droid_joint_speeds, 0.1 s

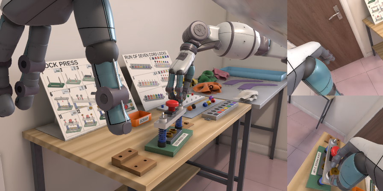R joints 129 64 -84 102 117 -70 -42, 712 -266 151, 0 0 -100, 22 98 0, 19, tips 21 39 153, 34 78 154, 8 78 154. L joints 133 85 -64 123 86 -88 37, 598 428 306, 0 0 -100, -100 0 0, 119, tips 22 14 152, 30 -130 154, 6 -130 154. Torso joints 268. Base. Camera 396 625 387, 45 -86 -24, -88 -47 2

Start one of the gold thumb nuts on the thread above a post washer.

[0.00, 0.00, 0.00, 0.00, 0.00, 0.00, 0.00, 0.97, 0.000, 0.000, 0.000, 0.000, 0.000, 0.000, 0.000, 0.000, 0.000, 0.00, 0.00, 0.00, 0.00, 0.00, 0.00, 0.00, 0.00, 0.000, 0.000, 0.000, 0.000, 0.000, 0.000, 0.000, 0.000, 0.000, 0.000, 0.000, 0.000, 0.00]
